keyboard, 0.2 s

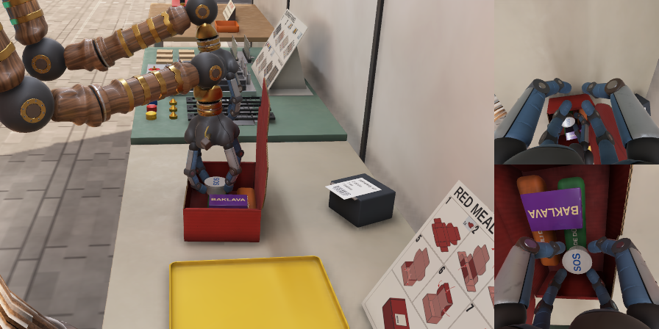R -57 637 1320, 9 100 0, -66 6 74, 67, tips 0 -43 178, 44 0 179, 0 44 179, -43 0 179. L -49 528 1516, 21 98 0, 68 -14 72, 36, tips 0 28 179, 28 0 179, 0 -28 179, -28 0 179. Base. Camera 705, 1 41 91, 100 -3 0

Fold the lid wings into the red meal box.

R> r21 s1 x2 thumb 0 2 1 index -3 0 0 middle 0 -4 0 ring 3 0 0 L> a4 r50 s23 k4 q1 l6 z14 thumb 0 9 0 index 9 0 0 middle 0 -9 0 ring -9 0 0
